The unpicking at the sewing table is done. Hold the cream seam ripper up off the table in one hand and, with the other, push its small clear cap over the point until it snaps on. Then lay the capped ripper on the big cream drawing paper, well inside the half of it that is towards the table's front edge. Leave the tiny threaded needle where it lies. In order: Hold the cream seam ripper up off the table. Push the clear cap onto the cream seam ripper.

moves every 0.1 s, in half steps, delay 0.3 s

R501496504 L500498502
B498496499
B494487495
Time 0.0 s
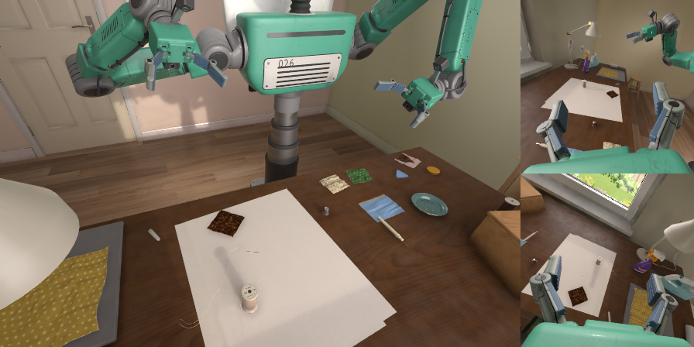C537 R471535366544550425419487443116e381551437 L586555400413507451452461579116e631475464

L499496504 B488474491
B482462487
B477452484
B475447482
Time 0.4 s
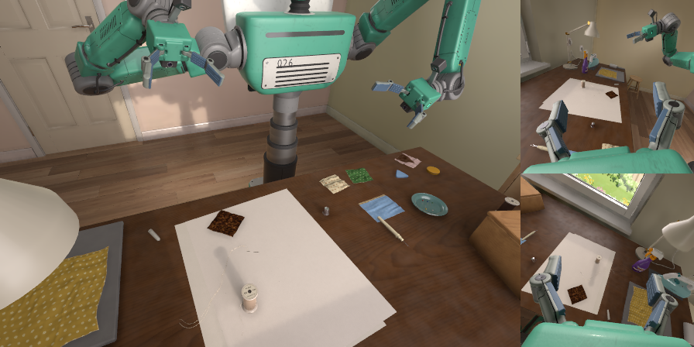C537 R467534367543550425418486444116e379552438 L583556400413506452454461579116e628475464

B474445482
B475448482
B477455483
B481464486
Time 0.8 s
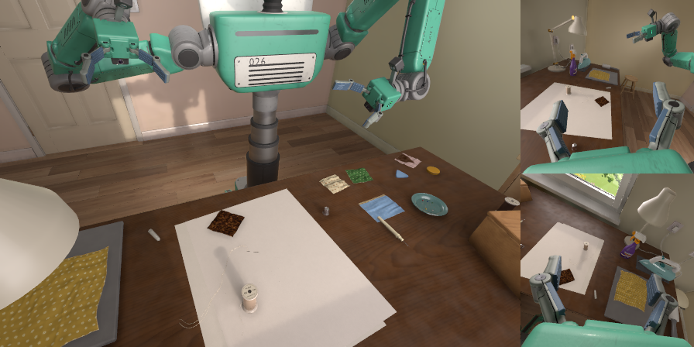C537 R440535371540550423416487448116e355553448 L558556400411507456457461581116e605475461

R515492505 B486474490
B493485495
hold
hold
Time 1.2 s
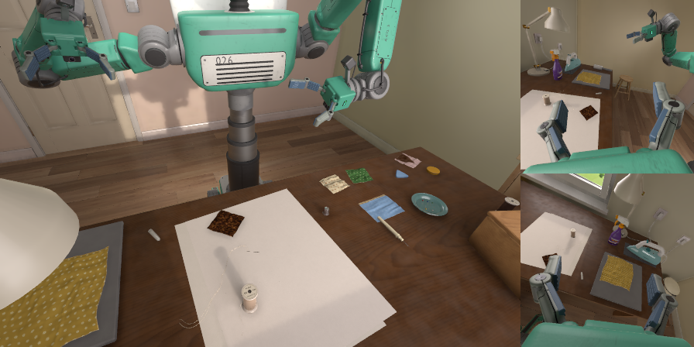C537 R407535379537550421413488452116e330551458 L526555400408508460461461583116e581475460

hold
hold
hold
hold
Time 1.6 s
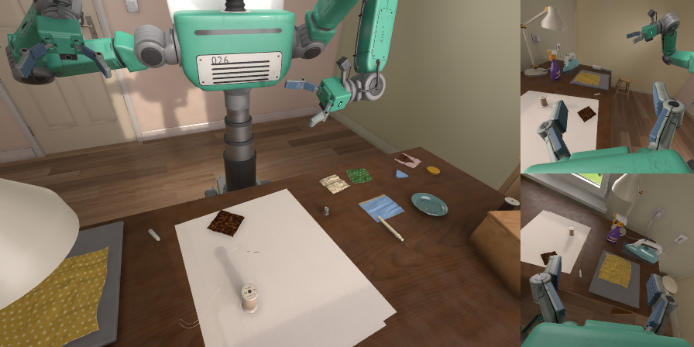C537 R407535379536550421413487452116e325549459 L526556401408507461461461583116e578476460

hold
hold
hold
hold
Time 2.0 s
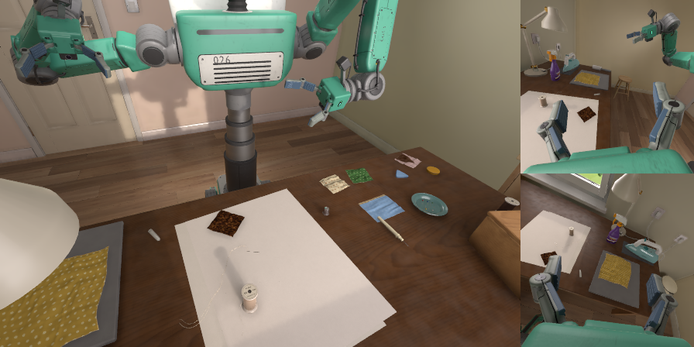C537 R406535379536550421413487452116e325551460 L525556401408507461461461584116e577475459

R510506498502498501500 L514504497503494497500
R516520492507496502500e499478496 L524512490507488494500
R523532486509496504500e498470492 L537522483512484489500
R527542483512494505500 L546528476515478486500
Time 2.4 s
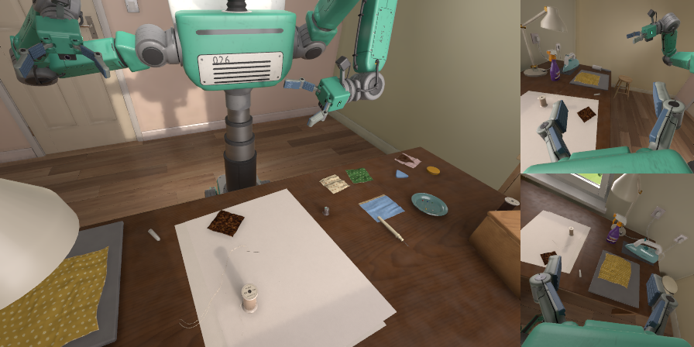C537 R406535379536550421413487452116e325551460 L525556400408507460461461583116e576475459

R530550480512492507500 L553532472516474484500
R532554480512492507500 L558536469518474483500
R532556480512494505500 L562538468518472483500
R532556480512494505500 L564538467518472481500
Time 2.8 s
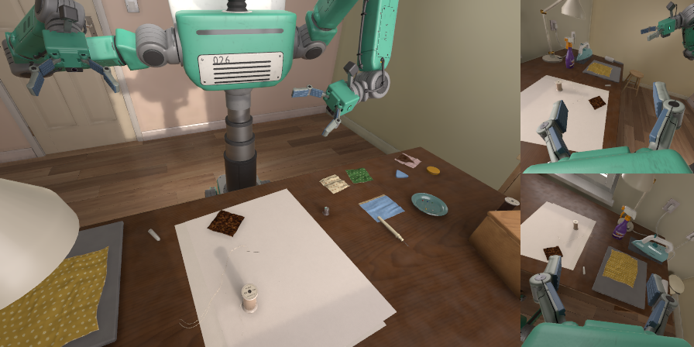C537 R411544375537557427416488448116e325545457 L533561396416519449446457573116e575474460

R531556482512494505500 L564538467518472481500
R529558483512494505500 L564538467518472481500
R527558483511494503500 L564540467518472483500
R527558483511494503500 L564540467520470483500
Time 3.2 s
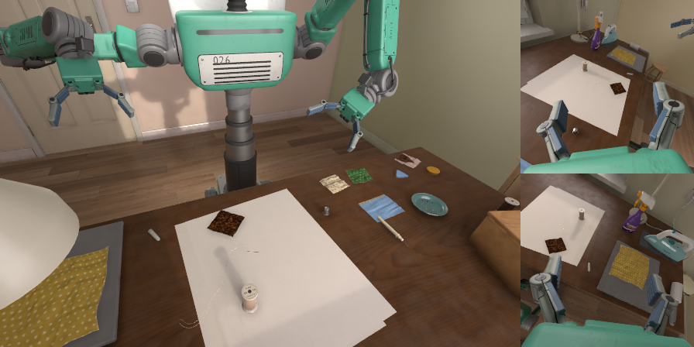C537 R418557370538565434419489443116e327537451 L547570388431537438428457554116e572474459

R527558483512494505500 L564540467520470481500
R527558483510494506500 L564540469518472481500
R525560485509494504500 L565542469518472481500
R525560485509494504460 L563544470518472481460
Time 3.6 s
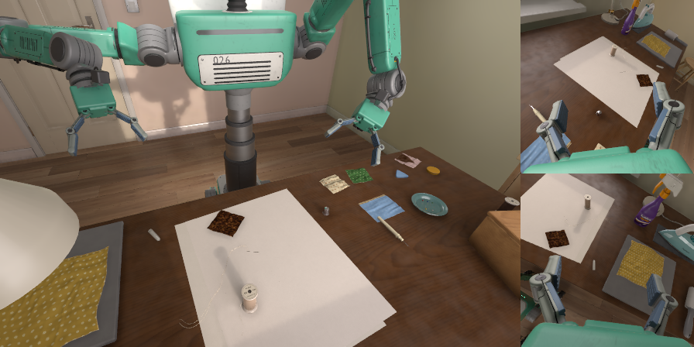C537 R423569366538571441421492439116e331529444 L559578381448553432415460534116e567476456

R523562486510494506460 L561544470518472481460
R523562486510494506460 L559546471518472481460
R522560488509494504460 L555548474518472481500e486538468
R520562489509494504460 L552548477518472481500
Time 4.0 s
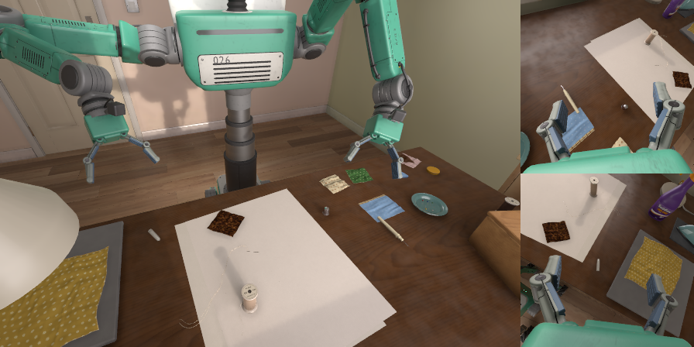C537 R429584361538578450425494434115e337522434 L574589373474570433405471507116e562481450

R518562489509494504460 L547552480518472483460
R516562492511496503460 L541554482518472483460
R513554495509496504474 L532550486516476483460
R510542498507496504500 L521540493513480486460
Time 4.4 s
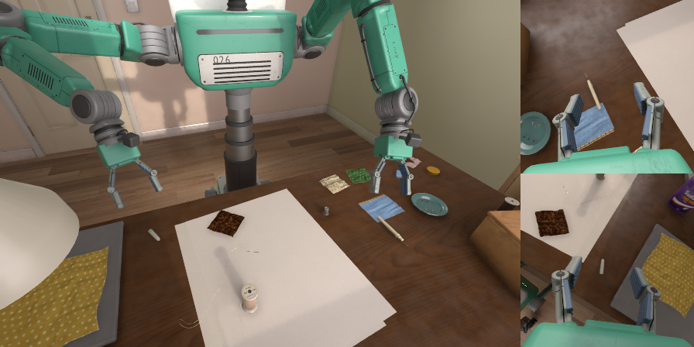C537 R433599358537583458428497430069e346520423 L586600367497580441403485484076e559488444

R504528499 L510526498508486490460
R500516502502498501500 L502514501504492493463
R501506504 L501506504501496498500e480518493
L501502504500498500500e501508498
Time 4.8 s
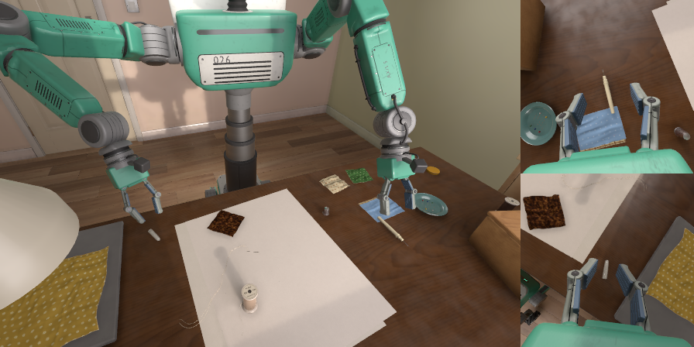C537 R436611356536586464430499428032e353521416 L592611364515586452406498467058e557498438

Le506504499
hold
hold
hold
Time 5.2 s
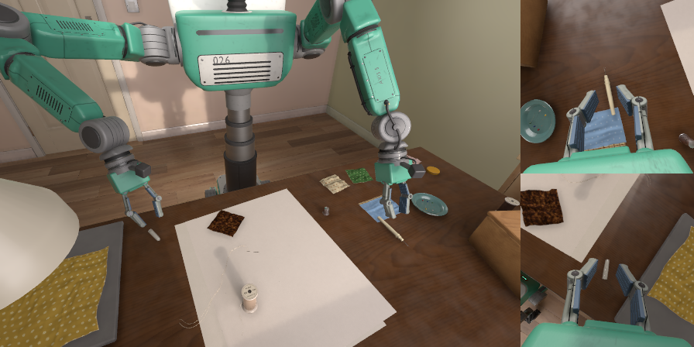C537 R436613356536587465431500428032e355522414 L592613363518587453407500464032e553501437

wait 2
L501498506
R501494504 L502496508
L502496508
R501494504
hold
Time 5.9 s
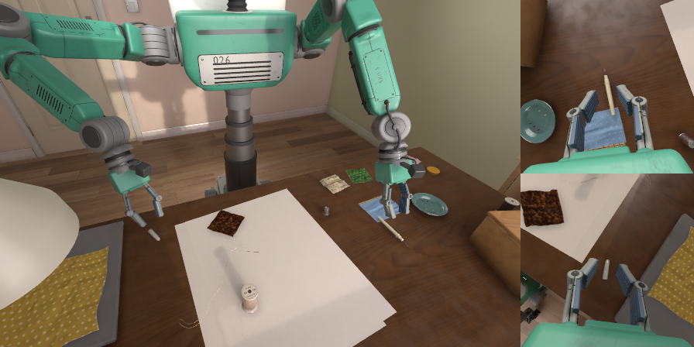C537 R436612356536587465431500428032e355521414 L592612363518587453407500464032e554501437

hold
R500512500500498500500 L502514501
R500528498500494500500 L503530497500498500500
R501540498500494500500 L503542495
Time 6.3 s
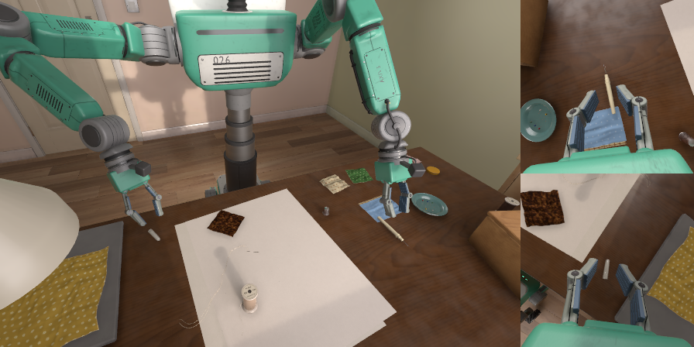C537 R436612356536587465431500428032e354521415 L592612364518587453407500464032e554500437

R500544498500496500500 L501544498
R500536502 L502536501
R503524503 L503526505
R503514503 L501516506
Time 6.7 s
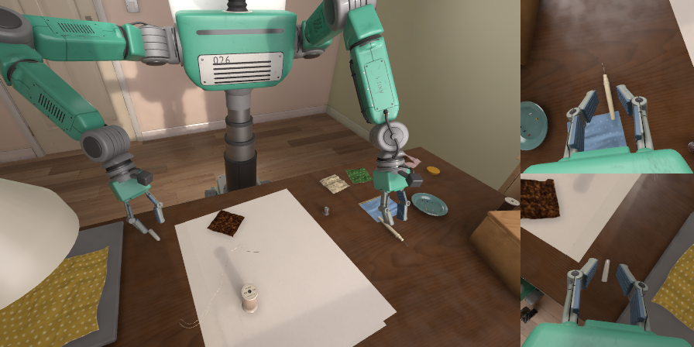C537 R436619356537587467433500425032e356523413 L592619362518587454407500463032e556505435

R500510502 L501510506
hold
L500500506
R501496504
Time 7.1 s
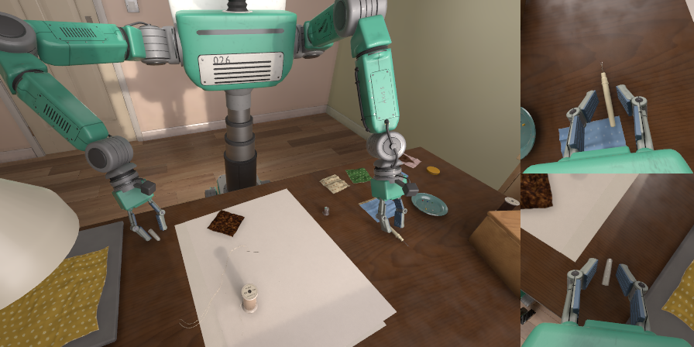C537 R436625356537587467434500425032e358527411 L592625362518587454407500463032e563509434

hold
hold
hold
hold
L500500508
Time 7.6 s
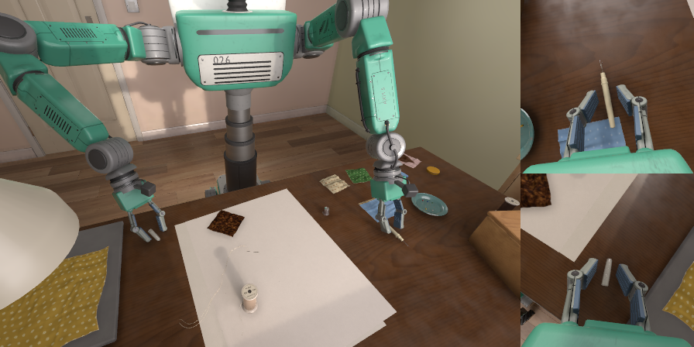C537 R436625355538587467434500425032e358527410 L592625362518587454407500463032e564509434

hold
hold
hold
R500500502 L501502506
R501502504 L501504506
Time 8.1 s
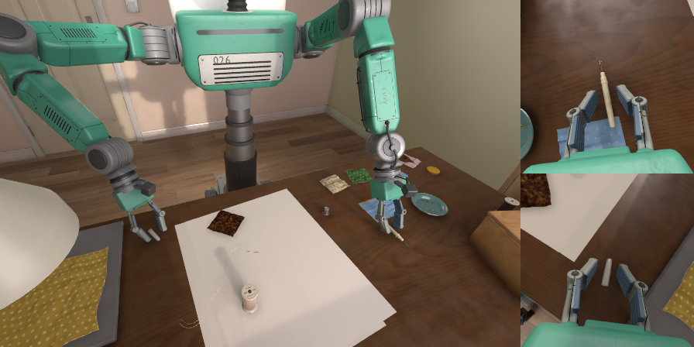C537 R436625355537587467434500425032e358527410 L592626362518587454407500463032e565509434

hold
hold
hold
R500500502 L500502508
R500502502 L500504508
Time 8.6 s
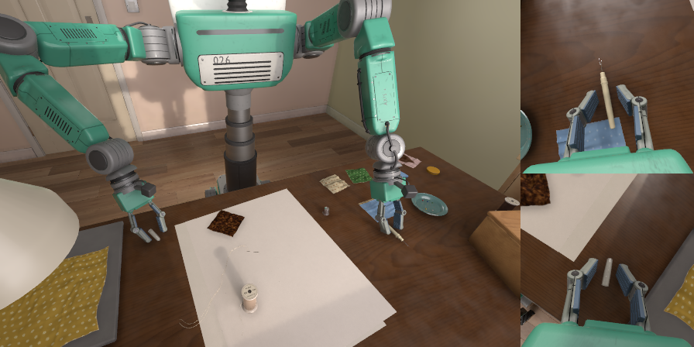C537 R436626356538587467434500425032e358527410 L592626362518587454407500463032e566510434

L502504508
hold
hold
R502502501500498500490 L502504508500500500490
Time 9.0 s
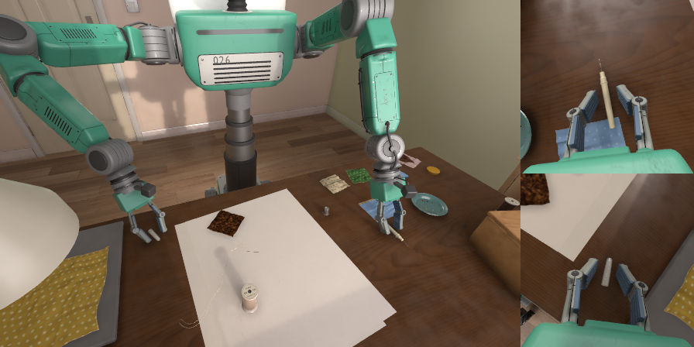C537 R435626355538587467434500425032e358528410 L592626362518587453407500463032e568510435

R502502501500498500490 L502504508500500500490
R503502503500500500490 L502504508500500500490
hold
R501502504500500500490
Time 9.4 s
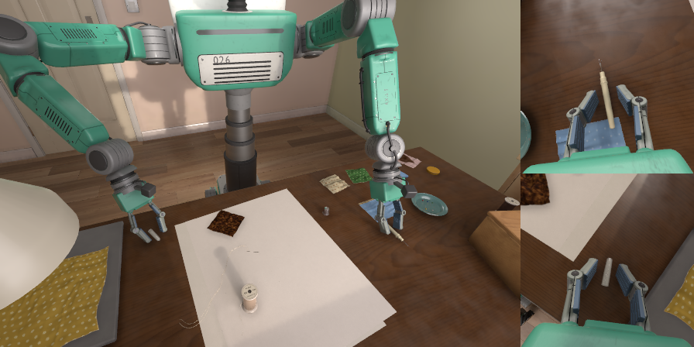C537 R435626355538587467434500425032e358528410 L592626362518587453407500463032e569510435

R500500502500500500490 L501504506500498500485
R500502502500500500490
R500502502500500502490 L501502506500500500500
hold
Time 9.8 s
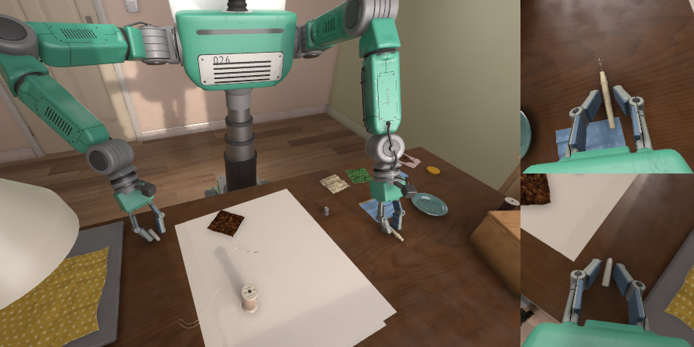C537 R435626356538586467434500425022e358528410 L592626362518586453407500464022e570510435

R500500502500500500493
R502500501500500500500
hold
hold
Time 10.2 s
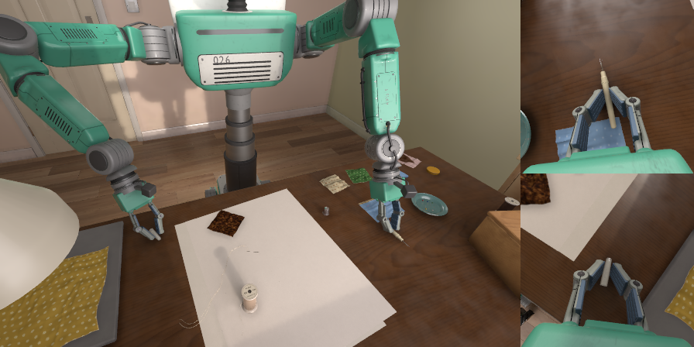C537 R435626356538587467434500425012e358528410 L592626362518586453407500463010e570510435

hold
hold
hold
hold
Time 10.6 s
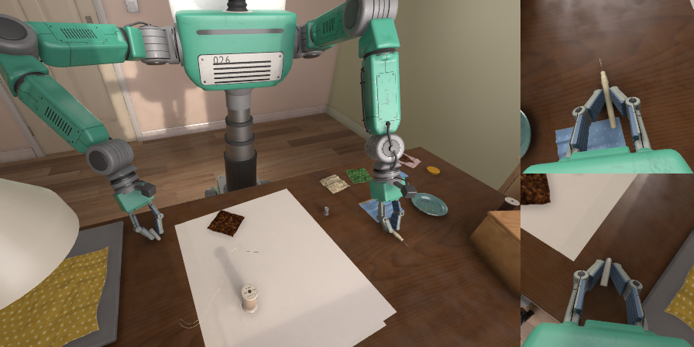C537 R435626356538587467434500425011e358528410 L592626362518586453407500463010e570510435

hold
R505490495 L500490506500500502500
R511476487501502498500 L498476507499500504500
R524458480503504495500 L491452506496500507500
R535442475505504495500 L487436514495498512500
R550430471506506492500 L473424517492498518500e523438533
R563424472508508490500 L458418521489500523500e560432549
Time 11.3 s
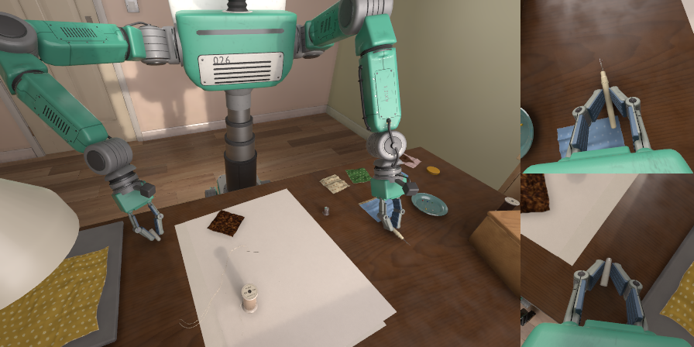C537 R437624353538586468433502426011e359526410 L592623362517587453407498463010e566508435

R572424476507510488500 L450420523488500528500e589444560
R577426479509510485500 L440426525487498530500e605466564
R582430482511510485500 L432432525487498530500e615490566
R585434485511510485500 L428436524485500533500e603510559
